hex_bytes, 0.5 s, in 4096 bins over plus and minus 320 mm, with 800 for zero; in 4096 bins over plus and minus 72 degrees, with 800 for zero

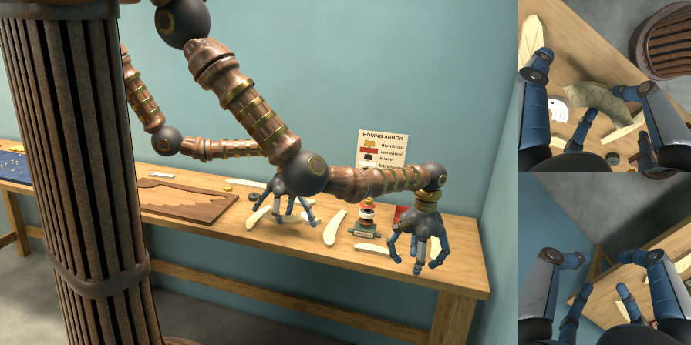R 477 712 1017, 0 100 0, 26 0 96, 75, tips 0 -47 179, 47 0 179, 0 47 179, -48 0 179. L 96 733 1328, 1 100 0, -49 0 -87, 44, tips 0 32 179, 119 0 175, 0 -32 179, -125 0 173. Base. Camera 1664, 0 38 92, 100 0 0

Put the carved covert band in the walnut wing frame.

8008008008008008009EA8008008008008008008008008008008008004D97E57C08017FE759D9C800800800800800800800800800800800800800800800
